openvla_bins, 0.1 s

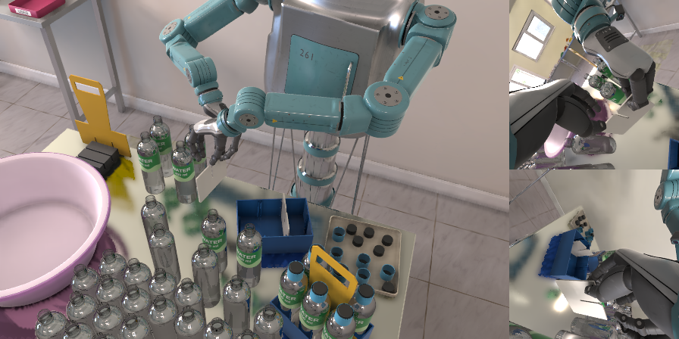R -86 -39 1175, -23 93 29, 87 33 -36, 0, tips 15 40 124, 21 53 125, 4 53 125. L -118 -30 1100, -16 78 61, 84 43 -34, 19, tips 15 -30 125, 22 -64 125, 4 -63 126. Base. Camera 1003, 2 -71 -71

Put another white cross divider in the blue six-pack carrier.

128 128 128 128 128 128 0 128 128 128 128 128 128 128 128 128 127 131 130 128 129 129 50 128 128 128 128 128 128 128 128 128 128 128 128
